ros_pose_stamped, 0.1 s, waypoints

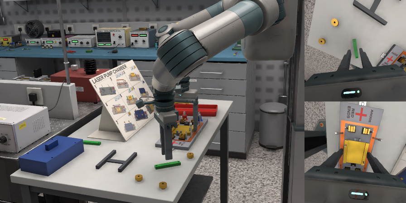R 376 -9 33, 0 -1 -100, 98 -21 0, 99. L 405 300 52, 0 0 -100, 41 -91 0, 34. Base. Camera 223 1533 633, 17 -94 -29, -99 -16 -5
right_pose: {position: {x: 0.3760, y: -0.0086, z: 0.0334}, orientation: {x: 0.777, y: 0.630, z: -0.002, w: 0.002}}
right_gripper: {position: 0.0993}
left_pose: {position: {x: 0.4053, y: 0.2998, z: 0.0518}, orientation: {x: 0.977, y: 0.211, z: 0.000, w: 0.001}}
left_gripper: {position: 0.0343}
base: {forward: 0.0000, left: 0.0000, turn_left: 0.000}

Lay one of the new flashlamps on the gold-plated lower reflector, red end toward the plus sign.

right_pose: {position: {x: 0.3757, y: -0.0084, z: 0.0629}, orientation: {x: 0.781, y: 0.624, z: -0.002, w: -0.002}}
left_pose: {position: {x: 0.4055, y: 0.2999, z: 0.0508}, orientation: {x: 0.978, y: 0.209, z: -0.002, w: 0.003}}
base: {forward: 0.0002, left: -0.0004, turn_left: 0.000}
